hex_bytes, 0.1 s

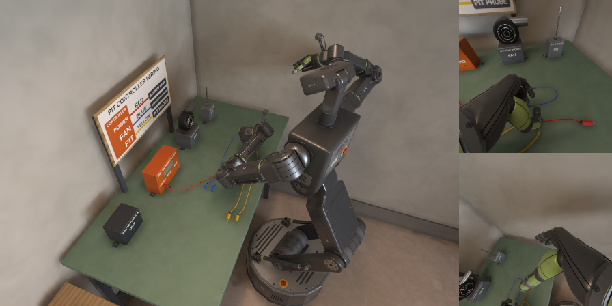R 332 714 1322, -78 62 6, 24 22 94, 96, tips 15 -12 123, 21 106 124, 4 106 125, -13 107 122, -28 104 102. L 113 1048 1198, 17 83 52, 97 -4 -26, 13, tips 17 -27 106, 17 -67 108, 7 -43 74, -10 -40 66, -21 -39 60. Base. Camera 1963, 1 70 71, 100 -1 0

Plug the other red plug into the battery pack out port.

8008008008008008000008008008008008008008008008008008008008008008008DB88D8937AD7D78D4DF3800800800800800800800800800800800800800800800800800800
